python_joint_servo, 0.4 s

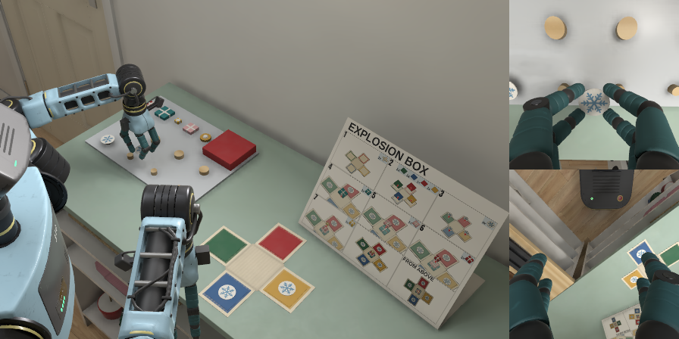R joints 127 40 -91 117 126 -98 -11, 333 -102 294, 0 0 -100, 0 100 0, 112, tips 19 -66 131, 19 66 131, -19 66 131, -19 -66 131. L joints 114 124 -108 113 -102 98 -60, 249 559 72, 0 1 -100, 64 -77 -1, 21, tips 19 18 131, 19 -19 131, -19 -20 131, -19 20 131. Torso joints 633. Base. Camera 366 -683 1121, 11 72 -68, 99 -15 0
right.servo_j([2.221, 0.703, -1.585, 2.037, 2.202, -1.704, -0.196])
right.gripper.move(0.112)
right.move_thumb(0.019, -0.066, 0.131)
right.move_index(0.019, 0.066, 0.131)
right.move_middle(-0.019, 0.066, 0.131)
right.move_ring(-0.019, -0.066, 0.131)
left.servo_j([1.998, 2.162, -1.887, 1.974, -1.782, 1.703, -1.040])
left.gripper.move(0.021)
left.move_thumb(0.019, 0.018, 0.131)
left.move_index(0.019, -0.019, 0.131)
left.move_middle(-0.019, -0.020, 0.131)
left.move_ring(-0.019, 0.020, 0.131)
torso.move(0.633)
base.move(0.000, 0.000, 0.000)

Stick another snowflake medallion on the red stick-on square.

right.servo_j([2.223, 0.703, -1.583, 2.036, 2.204, -1.706, -0.196])
left.servo_j([2.034, 1.861, -2.032, 2.034, -1.699, 1.618, -0.675])
left.gripper.move(0.018)
left.move_thumb(0.019, 0.017, 0.130)
left.move_index(0.019, -0.017, 0.131)
left.move_middle(-0.019, -0.018, 0.130)
left.move_ring(-0.019, 0.018, 0.130)
torso.move(0.632)
